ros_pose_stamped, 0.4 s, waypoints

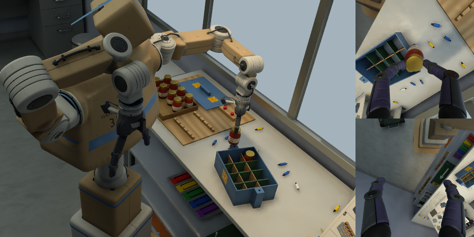R 266 -221 510, 0 0 -100, 0 100 0, 126, tips 0 -74 146, 0 74 147. L 305 472 186, -1 0 -100, -33 94 0, 34, tips 0 25 145, 0 -25 146. Base. Camera 742 -852 1222, -39 71 -59, 85 53 7
right_pose: {position: {x: 0.2658, y: -0.2211, z: 0.5101}, orientation: {x: -0.001, y: -1.000, z: 0.000, w: 0.001}}
right_gripper: {position: 0.1261}
right_thumb: {thumb_x: 0.0000, thumb_y: -0.0744, thumb_z: 0.1461}
right_index: {index_x: 0.0000, index_y: 0.0736, index_z: 0.1467}
left_pose: {position: {x: 0.3051, y: 0.4723, z: 0.1856}, orientation: {x: 0.170, y: -0.985, z: 0.001, w: 0.003}}
left_gripper: {position: 0.0336}
left_thumb: {thumb_x: 0.0000, thumb_y: 0.0252, thumb_z: 0.1453}
left_index: {index_x: 0.0000, index_y: -0.0250, index_z: 0.1463}
base: {forward: 0.0000, left: 0.0000, turn_left: 0.000}

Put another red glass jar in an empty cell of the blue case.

right_pose: {position: {x: 0.2666, y: -0.2219, z: 0.5102}, orientation: {x: -0.001, y: -1.000, z: 0.000, w: 0.001}}
left_pose: {position: {x: 0.4294, y: 0.4415, z: 0.1866}, orientation: {x: 0.174, y: -0.985, z: -0.001, w: 0.001}}
left_gripper: {position: 0.0186}
left_thumb: {thumb_x: 0.0000, thumb_y: 0.0096, thumb_z: 0.1403}
left_index: {index_x: 0.0000, index_y: -0.0011, index_z: 0.1381}
base: {forward: 0.0001, left: 0.0000, turn_left: 0.000}
